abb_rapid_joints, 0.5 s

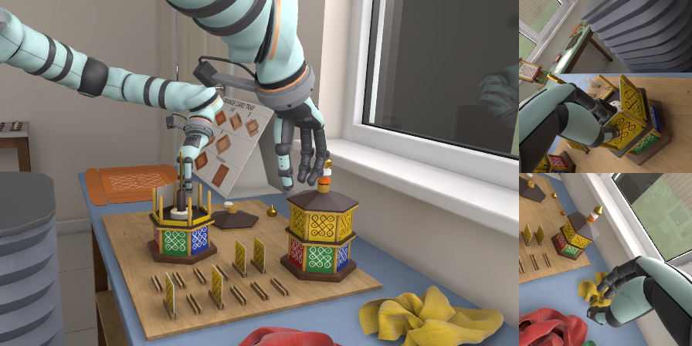R joints 66 95 -68 124 89 -49 42, 452 -290 270, 0 0 -100, 90 43 0, 23, tips 13 21 105, 18 57 105, 3 57 105. L joints 57 50 -58 87 135 -92 -54, 438 157 136, -2 0 -100, 49 87 -1, 0, tips 13 -32 104, 18 -42 105, 3 -42 105. Torso joints 275. Base. Camera 172 -770 415, 41 88 -25, 91 -42 3
T_ROB_R: MoveAbsJ [66.4,94.6,-67.5,123.7,89.2,-49.1,42.0], vmax, fine, tool0;
T_ROB_R: g_MoveTo 23.1;
T_ROB_R: Set_thumb [12.6,21.5,104.7];
T_ROB_R: Set_index [18.1,57.2,105.0];
T_ROB_R: Set_middle [2.9,57.0,104.9];
T_ROB_L: MoveAbsJ [56.7,50.2,-57.8,86.9,134.8,-91.6,-54.1], vmax, fine, tool0;
T_ROB_L: g_MoveTo 0.0;
T_ROB_L: Set_thumb [12.7,-31.8,104.2];
T_ROB_L: Set_index [17.6,-41.8,105.1];
T_ROB_L: Set_middle [3.5,-42.2,105.0];
Set_torso [275.3];
Set_base [0.0,0.0,0.0];

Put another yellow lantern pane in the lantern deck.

T_ROB_R: Set_thumb [12.7,21.0,103.8];
T_ROB_R: Set_index [18.1,58.1,104.9];
T_ROB_R: Set_middle [3.0,57.6,104.9];
T_ROB_L: MoveAbsJ [56.4,50.1,-57.8,86.7,134.4,-91.3,-54.4], vmax, fine, tool0;
T_ROB_L: Set_thumb [12.2,-34.3,103.2];
T_ROB_L: Set_index [17.6,-39.3,104.6];
T_ROB_L: Set_middle [3.5,-40.7,104.5];
Set_base [0.1,-0.1,0.0];
